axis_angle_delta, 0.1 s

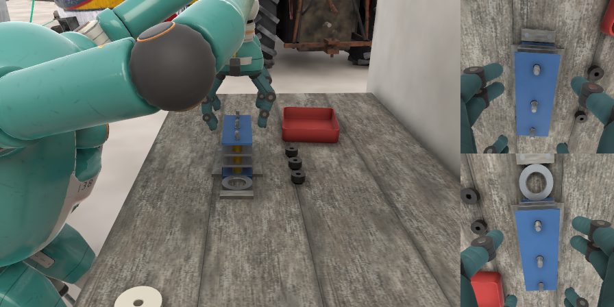R 451 -47 115, -1 1 -100, -100 -2 1, 74, tips 0 -46 145, 12 45 147, -12 45 146. L 450 69 115, -1 -1 -100, 100 3 -1, 73, tips 0 46 145, 12 -44 146, -12 -45 146. Base. Camera 476 -784 385, -5 91 -42, 100 4 -2

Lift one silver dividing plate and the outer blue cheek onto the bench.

right position: 0.0 0.1 -0.4; gripper: 7.3; thumb: 0.0 0.1 0.0; index: 0.0 -0.1 0.0; middle: 0.0 -0.1 0.0
left position: 0.0 0.1 -0.4; gripper: 7.3; thumb: 0.0 -0.1 0.0; index: 0.0 0.1 0.0; middle: 0.0 0.1 0.0
